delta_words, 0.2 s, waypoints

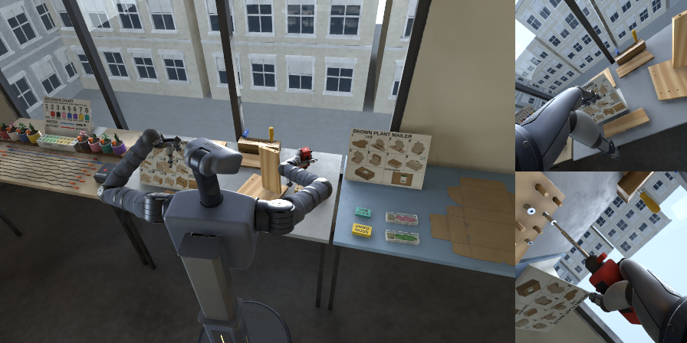R 211 1213 1416, 97 6 24, -25 27 93, 0, tips 23 33 125, 21 46 113, 6 33 95, -8 33 95, -25 45 105. L -469 1002 1234, 0 100 0, -16 0 -99, 96, tips 15 12 123, 21 -106 124, 4 -106 125, -13 -107 122, -28 -104 102. Base. Camera 2225, -5 67 74, 100 8 0

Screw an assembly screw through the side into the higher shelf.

R up 16 tipaway 0t497521494i499487492m500493483r502492489l509490493 L right 0 B500500500
